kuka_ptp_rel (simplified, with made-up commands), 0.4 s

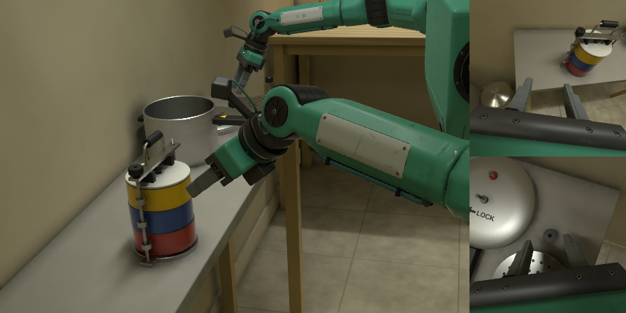R joints 65 73 -73 56 -73 59 -44, 629 -727 65, 43 15 -89, 34 -94 0, 49. L joints 79 90 -73 132 -103 46 23, 523 347 262, 69 -34 -64, -43 -90 1, 49. Torso joints 656. Base. Camera 328 1273 704, 15 -91 -39, -99 -13 -7

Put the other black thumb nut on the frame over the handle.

R: PTP_REL {A1 -2.54, A2 -3.65, A3 0.25, A4 -4.94, A5 1.37, A6 -2.25, A7 -2.96}
L: PTP_REL {A1 0.02, A2 0.14, A3 0.02, A4 0.12, A5 0.03, A6 -0.04, A7 0.00}
